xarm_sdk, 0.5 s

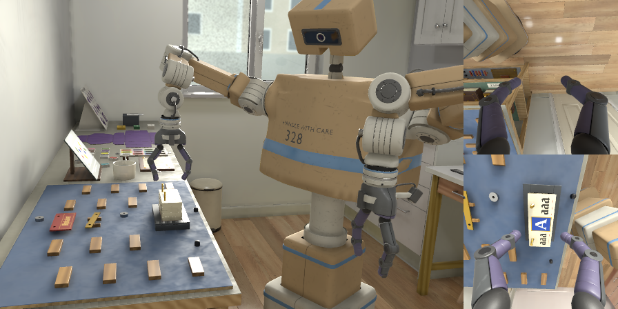R 302 -366 151, 0 -1 -100, -86 51 0, 68, tips 0 -42 146, 0 42 147. L 344 317 150, 0 0 -100, 51 86 0, 68, tips 0 43 146, 0 -42 147. Base. Camera 1074 673 518, -69 -69 -22, -72 70 3
right.set_servo_cartesian([302.5, -366.2, 150.6, -180.0, -0.4, -120.6])
right.set_gripper_position(457)
right.move_thumb(0.0, -42.4, 146.0)
right.move_index(0.0, 42.0, 146.6)
left.set_servo_cartesian([343.7, 316.6, 150.5, 179.9, 0.1, 149.7])
left.set_gripper_position(458)
left.move_thumb(0.0, 42.6, 145.8)
left.move_index(0.0, -41.9, 146.7)
base.move(0.0, 0.0, 0.0)

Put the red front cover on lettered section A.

right.set_servo_cartesian([304.1, -364.6, 150.4, -180.0, -0.6, -120.6])
right.set_gripper_position(461)
right.move_thumb(0.0, -42.5, 146.1)
right.move_index(0.0, 42.6, 146.6)
left.set_servo_cartesian([345.2, 318.4, 149.4, 179.9, 0.1, 149.7])
left.set_gripper_position(459)
left.move_thumb(0.0, 42.4, 145.8)
left.move_index(0.0, -42.7, 146.7)
base.move(-10.7, -9.9, 1.7)
